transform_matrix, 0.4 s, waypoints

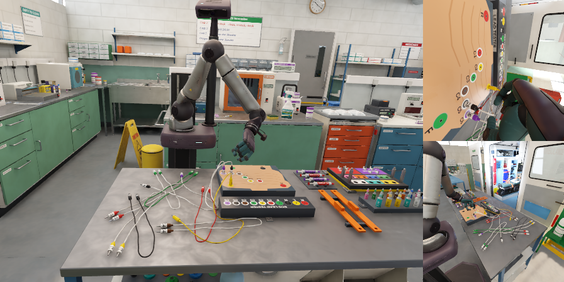R 367 238 110, 11 -74 -66, 96 25 -13, 12, tips 17 28 107, 17 66 108, 7 44 69, -10 41 60, -21 40 54. Base. Camera 1384 43 506, -95 8 -30, 7 100 5
matrix: -0.265 0.958 0.106 0.367 0.622 0.254 -0.740 0.238 -0.736 -0.130 -0.664 0.110; gripper: 0.012; thumb: 0.017 0.028 0.107; index: 0.017 0.066 0.108; middle: 0.007 0.044 0.069; ring: -0.010 0.041 0.060; little: -0.021 0.040 0.054
base: 0.000 0.000 0.000

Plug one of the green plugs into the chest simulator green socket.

matrix: -0.540 0.836 -0.095 0.361 0.747 0.424 -0.511 0.208 -0.388 -0.347 -0.854 0.131; gripper: 0.011; thumb: 0.017 0.028 0.106; middle: 0.007 0.043 0.074; ring: -0.010 0.040 0.065; little: -0.021 0.039 0.057
